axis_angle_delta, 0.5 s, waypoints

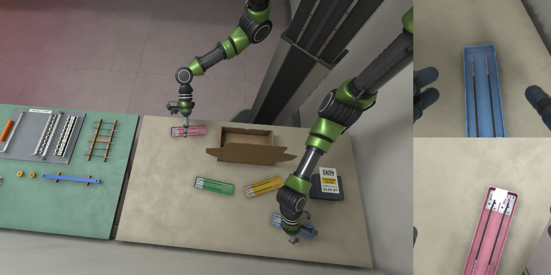R 458 -238 122, 44 -2 -90, -32 -94 -14, 126, tips 0 -75 146, 12 74 147, -12 74 147. L 417 469 95, -28 55 -79, 95 30 -12, 86, tips 0 52 146, 12 -50 147, -12 -50 147. Base. Camera 643 151 995, -24 -26 -94, -71 71 -1

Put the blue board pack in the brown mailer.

right position: 0.0 0.0 0.0
left position: -0.6 1.0 -7.6; gripper: 8.6; thumb: 0.0 -0.1 0.0; index: 0.0 0.0 0.0; middle: 0.0 0.0 0.0
base: 0.0 0.0 0.0
